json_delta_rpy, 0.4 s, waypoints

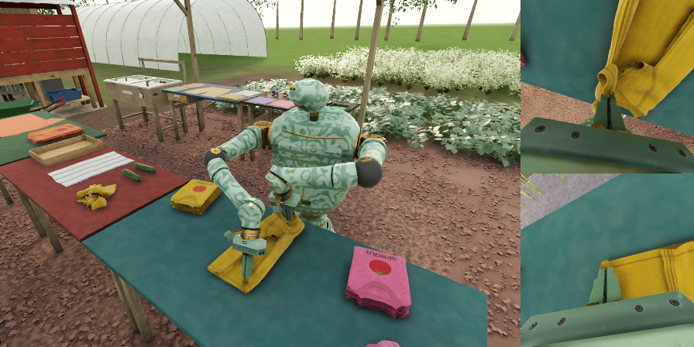R 647 -61 61, 49 11 -87, -20 -95 -24, 2. L 373 -6 119, -24 14 -96, -16 -98 -11, 3. Base. Camera 1204 252 786, -80 -37 -48, -41 91 -2

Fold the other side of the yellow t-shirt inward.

{"right": {"position": {"x": -4.4, "y": -18.1, "z": -5.7}, "rotation": {"roll": 3.5, "pitch": -0.7, "yaw": 0.0}, "grip": 0.00}, "left": {"position": {"x": -10.3, "y": -40.6, "z": -13.1}, "rotation": {"roll": 3.0, "pitch": -3.0, "yaw": 8.4}}, "base": {"forward": -0.1, "left": -0.1, "turn_left": 0.0}}
